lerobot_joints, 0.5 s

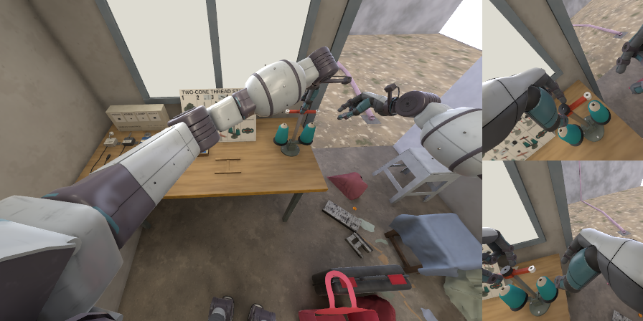R joints 66 53 -58 80 83 -38 40, 851 -300 282, 12 66 -74, 98 -17 0, 20, tips 21 30 153, 23 86 154, 8 54 93. L joints 76 5 -62 70 27 -85 56, 850 -128 290, 0 1 -100, -100 -7 0, 15, tips 15 -33 153, 29 -82 155, 9 -55 87. Torso joints 558. Base. Camera 117 15 752, 61 13 -78, 20 -98 0
{"right_j1.pos": 66.3, "right_j2.pos": 52.9, "right_j3.pos": -58.1, "right_j4.pos": 80.4, "right_j5.pos": 83.2, "right_j6.pos": -38.4, "right_j7.pos": 40.4, "right_grip.pos": 17, "right_thumb_x.pos": 21.4, "right_thumb_y.pos": 29.7, "right_thumb_z.pos": 152.9, "right_index_x.pos": 22.7, "right_index_y.pos": 86.0, "right_index_z.pos": 154.4, "right_middle_x.pos": 8.4, "right_middle_y.pos": 54.2, "right_middle_z.pos": 92.6, "left_j1.pos": 76.4, "left_j2.pos": 4.9, "left_j3.pos": -61.7, "left_j4.pos": 70.1, "left_j5.pos": 27.0, "left_j6.pos": -84.7, "left_j7.pos": 56.5, "left_grip.pos": 13, "left_thumb_x.pos": 15.5, "left_thumb_y.pos": -32.6, "left_thumb_z.pos": 153.0, "left_index_x.pos": 28.9, "left_index_y.pos": -81.7, "left_index_z.pos": 155.3, "left_middle_x.pos": 9.1, "left_middle_y.pos": -55.2, "left_middle_z.pos": 87.3, "t1.pos": 557.9, "forward.pos": 0.0, "left.pos": 0.0, "turn_left.pos": 0.0}

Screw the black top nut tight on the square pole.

{"right_j1.pos": 66.3, "right_j2.pos": 52.9, "right_j3.pos": -58.1, "right_j4.pos": 80.4, "right_j5.pos": 83.2, "right_j6.pos": -38.4, "right_j7.pos": 40.4, "right_grip.pos": 17, "right_thumb_x.pos": 21.6, "right_thumb_y.pos": 29.5, "right_thumb_z.pos": 152.9, "right_index_x.pos": 22.6, "right_index_y.pos": 85.7, "right_index_z.pos": 154.3, "right_middle_x.pos": 8.4, "right_middle_y.pos": 54.5, "right_middle_z.pos": 92.2, "left_j1.pos": 76.4, "left_j2.pos": 4.9, "left_j3.pos": -61.7, "left_j4.pos": 70.0, "left_j5.pos": 27.0, "left_j6.pos": -84.7, "left_j7.pos": 56.5, "left_grip.pos": 0, "left_thumb_x.pos": 20.2, "left_thumb_y.pos": -46.1, "left_thumb_z.pos": 150.3, "left_index_x.pos": 25.8, "left_index_y.pos": -67.0, "left_index_z.pos": 151.6, "left_middle_x.pos": 9.1, "left_middle_y.pos": -55.2, "left_middle_z.pos": 86.5, "t1.pos": 557.9, "forward.pos": 0.1, "left.pos": 0.1, "turn_left.pos": 0.0}
